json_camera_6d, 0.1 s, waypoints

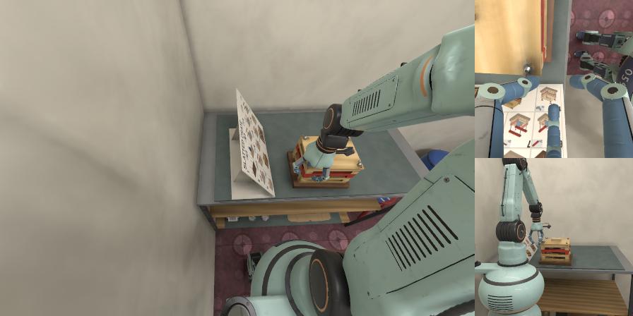R 257 46 616, 0 54 84, -46 75 -48, 49, tips 0 -32 146, 28 16 146, -29 16 147. Base. Camera 737, 0 -54 -84
{"arm": {"position": [0.257, 0.046, 0.616], "rotation": [0.889, 0.383, -0.250, -0.457, 0.748, -0.480], "gripper": 0.049, "thumb": [0.000, -0.032, 0.146], "index": [0.028, 0.016, 0.146], "middle": [-0.029, 0.016, 0.147]}, "base": [0.000, 0.000, 0.000]}

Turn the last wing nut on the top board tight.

{"arm": {"position": [0.264, 0.029, 0.627], "rotation": [0.891, 0.382, -0.246, -0.455, 0.749, -0.482], "gripper": 0.049, "thumb": [0.000, -0.032, 0.146], "index": [0.028, 0.016, 0.146], "middle": [-0.029, 0.016, 0.147]}, "base": [0.000, 0.000, 0.000]}
